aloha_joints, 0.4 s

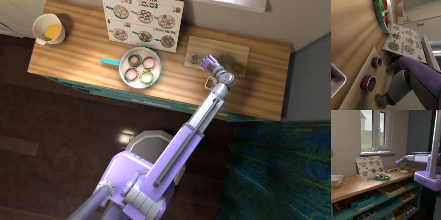R joints 9 83 160 50 -61 -129, 795 13 92, 64 0 -77, 0 100 0, 40, tips 15 7 122, 15 88 122, 6 36 87, -8 31 78, -18 32 70. Torso joints 691. Base. Camera 364 61 1105, 7 4 -100, 47 -88 0
[0.155, 1.454, 0.160, 0.874, -1.071, -2.256, 0.43, 0.015, 0.007, 0.122, 0.015, 0.088, 0.122, 0.006, 0.036, 0.087, -0.008, 0.031, 0.078, -0.018, 0.032, 0.070, 0.691, 0.000, 0.000, 0.000]

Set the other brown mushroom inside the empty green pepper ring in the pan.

[0.279, 1.455, 0.212, 0.908, -1.114, -2.344, 0.43, 0.015, 0.007, 0.122, 0.015, 0.088, 0.123, 0.006, 0.036, 0.086, -0.008, 0.031, 0.078, -0.018, 0.032, 0.070, 0.691, 0.000, 0.000, 0.000]
